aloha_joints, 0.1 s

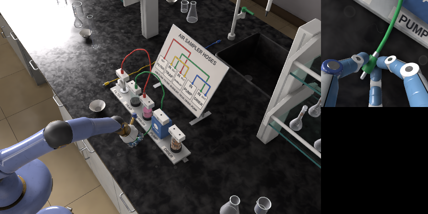R joints 5 55 35 91 129 -22 -61, 630 231 842, 34 26 -90, 47 -88 -7, 11, tips 0 -18 149, 7 8 147, -9 8 148. Torso joints 541. Base. Camera 587 -695 2152, 12 64 -76, 98 -18 0
[0.082, 0.958, 0.607, 1.595, 2.256, -0.386, -1.065, 0.08, 0.000, -0.018, 0.149, 0.007, 0.008, 0.147, -0.009, 0.008, 0.148, 0.541, 0.000, 0.000, 0.000]

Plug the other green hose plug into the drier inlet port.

[0.087, 0.913, 0.578, 1.683, 2.234, -0.333, -1.020, 0.00, 0.000, 0.006, 0.134, 0.006, -0.009, 0.143, -0.003, -0.007, 0.140, 0.541, 0.000, 0.000, 0.000]
